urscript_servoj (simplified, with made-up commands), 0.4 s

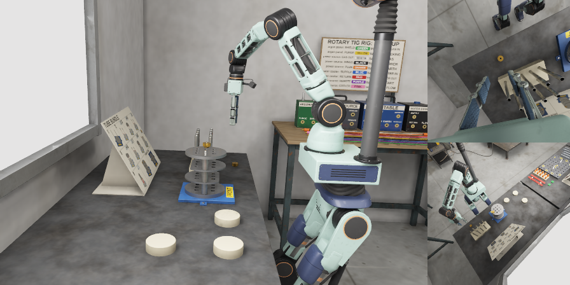R joints 2 30 -58 102 29 64 121, 362 -335 1070, 2 0 -100, 18 98 1, 52. Torso joints 397. Base. Camera 441 1364 1360, 0 -97 -23, -100 -1 4
servoj([0.0264, 0.5239, -1.0181, 1.7755, 0.5115, 1.1210, 2.1085])
rq_move(159)
set_torso([0.397])
set_base([0.000, 0.000, 0.0000])

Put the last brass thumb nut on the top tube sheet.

set_base([-0.018, -0.053, -0.0002])
